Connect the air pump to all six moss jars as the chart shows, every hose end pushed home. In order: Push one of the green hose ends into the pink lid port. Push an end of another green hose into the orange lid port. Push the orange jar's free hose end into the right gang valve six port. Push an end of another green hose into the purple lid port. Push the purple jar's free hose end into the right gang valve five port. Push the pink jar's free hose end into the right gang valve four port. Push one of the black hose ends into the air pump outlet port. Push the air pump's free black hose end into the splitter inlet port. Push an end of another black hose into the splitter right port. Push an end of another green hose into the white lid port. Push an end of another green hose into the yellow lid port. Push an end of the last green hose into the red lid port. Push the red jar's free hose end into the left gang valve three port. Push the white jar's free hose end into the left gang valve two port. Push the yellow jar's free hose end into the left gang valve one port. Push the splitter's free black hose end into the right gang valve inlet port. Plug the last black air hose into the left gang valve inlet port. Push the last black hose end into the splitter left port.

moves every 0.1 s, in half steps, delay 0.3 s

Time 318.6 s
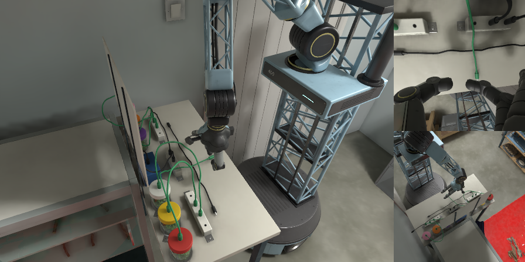C543 R517688416501599511469490594024t500475658i530624657m500523660r470625657e521521468

R503544541504490482500
R501534528504494489500
R499520516
hold
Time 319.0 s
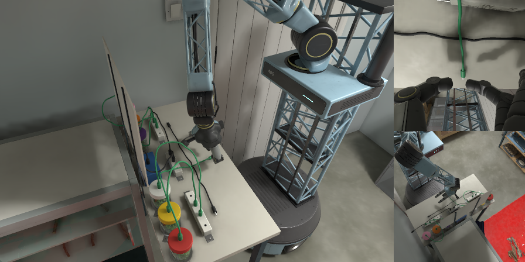C543 R517698431519597514456495590024t500475658i530624657m500523660r470625657e507534485

hold
hold
R500510500498494506500
R498522499495490509500
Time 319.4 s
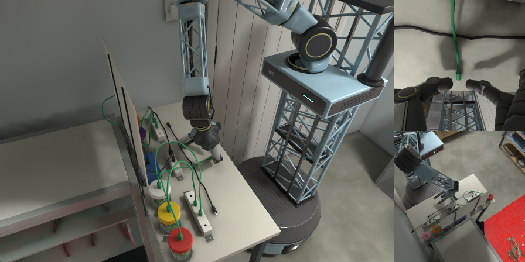C543 R517702434522596516455495589024t500475658i530624657m500523660r470625657e503539488

R499524497494490511500
R498520499497494509500
R500514500498496506500
R500508500
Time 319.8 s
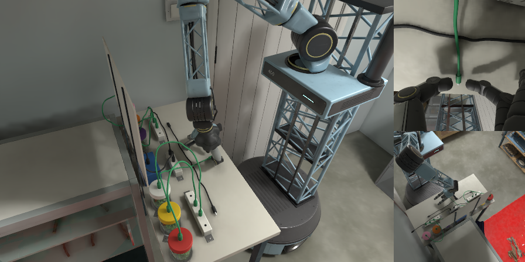C543 R517705434517597515451495587024t500475658i530624657m500523660r470625657e504539486

hold
R500500500
hold
hold
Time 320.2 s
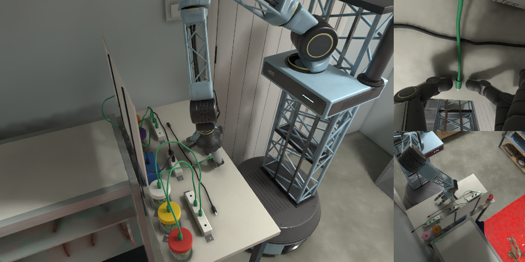C543 R517707434514598514449495586024t500475658i530624657m500523660r470625657e504539482

Rt500502499m500498500
Rt500505499m500495500
hold
Rt500504500m500495500
Rt500503500m500495500
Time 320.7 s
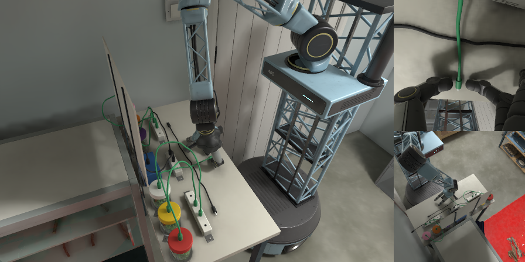C543 R517707434514598514449495586023t500475658i530624657m500522660r470625657e504539482

Rt500503500m500495500
Rt500504500m500495500
Rt500504500m500495500
Rt500504500m500495500
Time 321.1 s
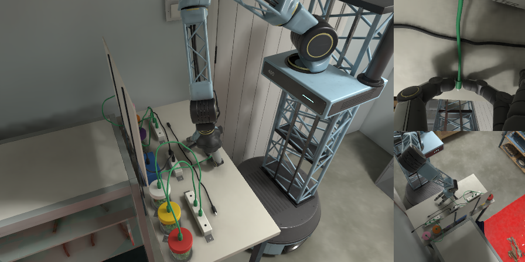C543 R517707433514598514449495586012t500480658i530624657m500516660r470625657e504539482

Rt500502498m500495497r500499501
Ri500497503r500496503
Rt500503498i500495504m500494497r500495504
Rt500504498i500494505m500494497r500494505
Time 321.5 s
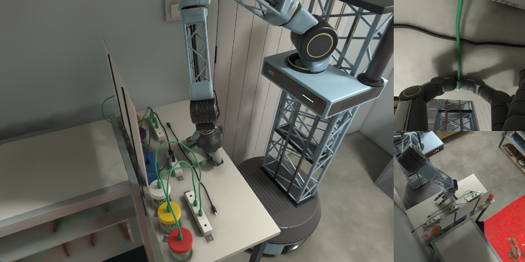C543 R517707433514598514449495586006t500483659i530624657m500512661r470625657e504539482

Rt500505498i500495504m500493497r500495504
Ri500496503m500492496r500495504
Rt500506497i500496503r500496503
R501498498500502500500i500496503m500491495r500497503
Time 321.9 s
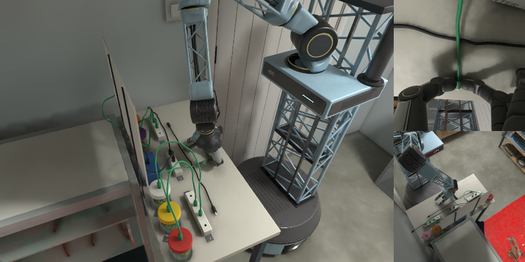C543 R517707433514598514449495586006t500482658i530619661m500512660r470619661e504539482

R500480487499506504500
R501458471499512510500t500507496i500497502m500489494r500497502
R504440444498520518500i500497502r500502498
R504438425498526525500t500508496i500497502m500488493r500502498
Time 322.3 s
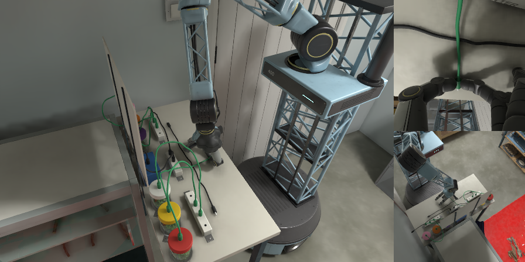C543 R517707433514598514450495586006t500483658i530615665m500512660r470615665e504539482

R503450415497528527500i500497502m500487493r500498501
R503464415499528527500e556462413
R503472417501528528500t500509495i500498502m500485492r500494504e553474410
R502474418501528528500t500510494i500498502m500485491r500495503e555480406
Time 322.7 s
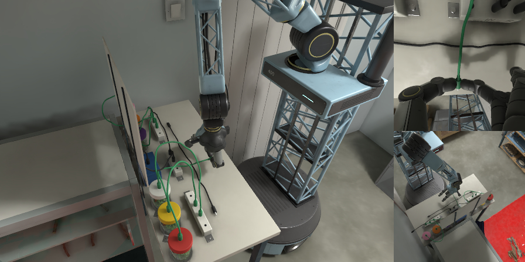C543 R517695421502599511465490593006t500483658i530611667m500512660r470615664e513528474

R503476417501526528500t500511494i500497502m500484491e555486405
R501480420503524528500i500499500m500483490r500497502e555496405
R501482422504524531500e557502405
R504484425504522533500t500512493i500498501m500482489r500497502e556508407
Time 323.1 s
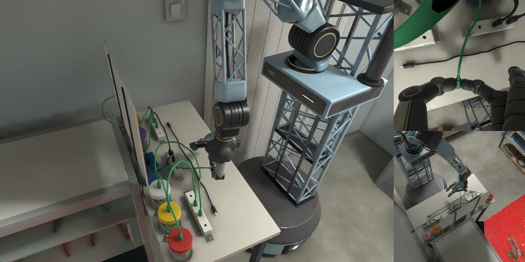C543 R517689404486598513487485598005t500483658i530609669m500511660r470609669e525522455

R504486432502520537500i500497502m500481488
R501490439504516539500
R502494444502514543500t500513492i500497502m500480487r500497501
R503496446502512545500
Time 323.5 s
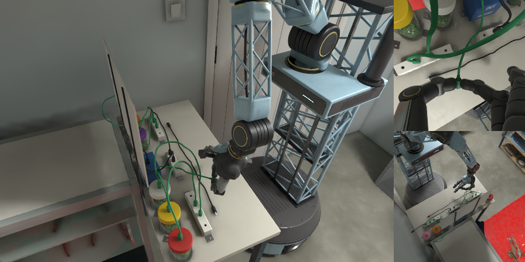C543 R518686388468593519507482598005t500483659i530607670m500511661r470606671e536522436

R503498448502512549500t500514491i500497502m500478486r500497501
R500500449506512553500
R501502448507514555500t500515491i500498501m500477485r500498502
R501502446509514556500
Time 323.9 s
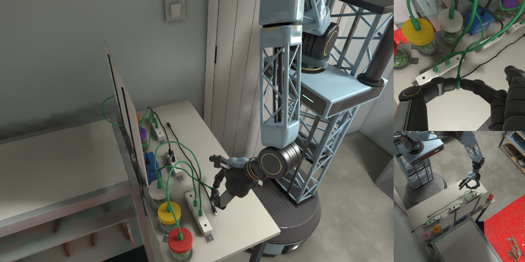C543 R517684377445580525523485596005t500483659i530604672m500511661r470603672e547527418

R499504447511514556500t500516489i500498500m500476483r500497502
R496508450514514553500t500517489i500498501
R494514456515516549500i500496501m500475483r500497501
R486524466513514544500
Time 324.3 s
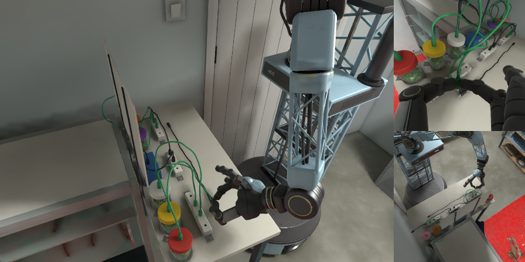C543 R517684366423554536537492592005t500483659i530601673m500511661r470601674e561541397

R478534478513512538500t500518488i500497502m500474481r500497501
R472538490509508528500
R472538497508506520500i500498501r500498501
R480526502
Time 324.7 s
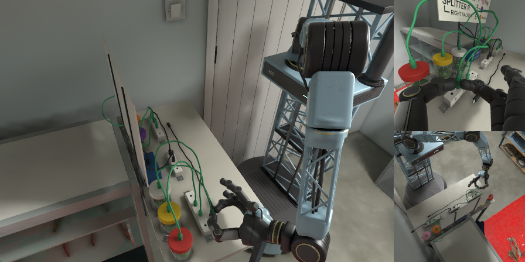C543 R515687358416524548549498587005t500483659i530597675m500511661r470597675e572565381

hold
hold
hold
hold
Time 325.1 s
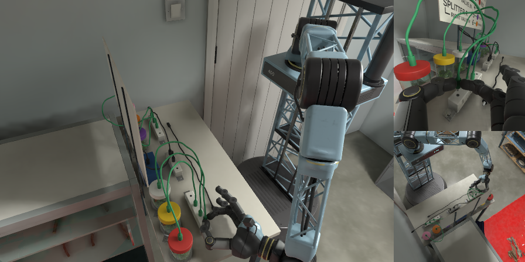C543 R510693357416511553553500585005t500483659i530595676m500511661r470595676e573582375

hold
hold
hold
hold
hold
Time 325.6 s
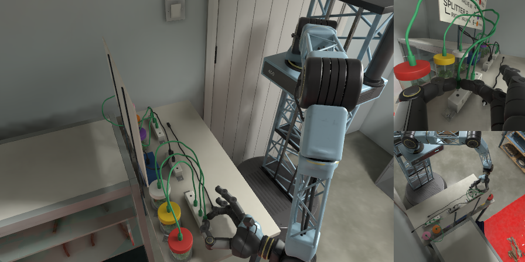C543 R510693357415512552552500585005t500483659i530595676m500511661r470595676e573582375

hold
R503508499501500504500
R504514499
R504516499501500504500
R501508498
R500508500
R500508500
